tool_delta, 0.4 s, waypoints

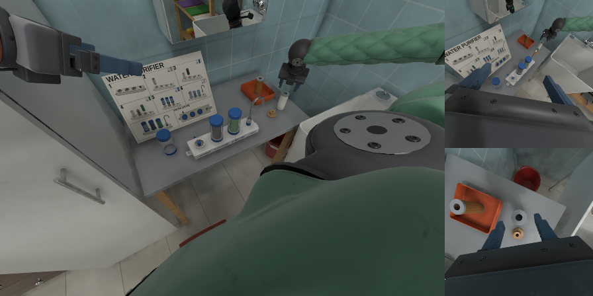R 315 517 693, 15 93 33, 91 0 -42, 62. L -196 161 292, 40 59 70, 87 0 -49, 110. Camera 664, 0 83 55, 100 0 0

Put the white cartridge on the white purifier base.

R489500575500499500500 L501500501500500500500
